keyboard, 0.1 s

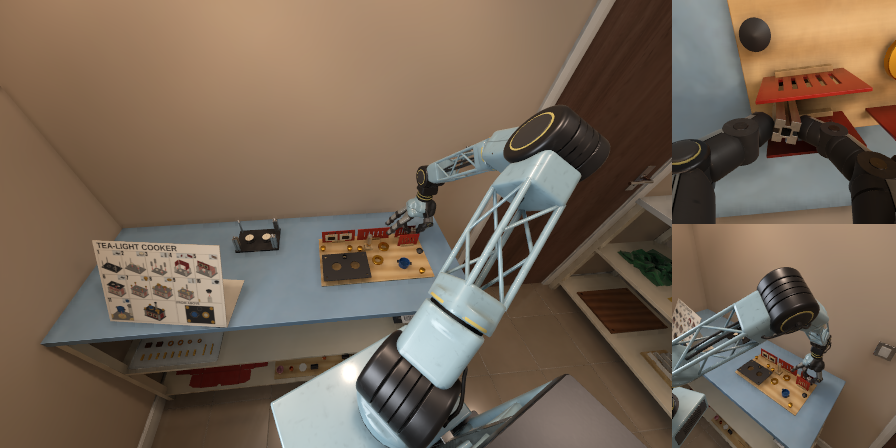R 342 800 778, -2 100 -1, -100 -2 7, 15, tips 0 -20 175, 30 110 169, 0 18 178, -30 109 169. Base. Camera 1758, 0 70 71, 100 0 0

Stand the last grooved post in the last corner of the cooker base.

> a1 r15 x15 index 0 -3 2 ring 0 -3 2
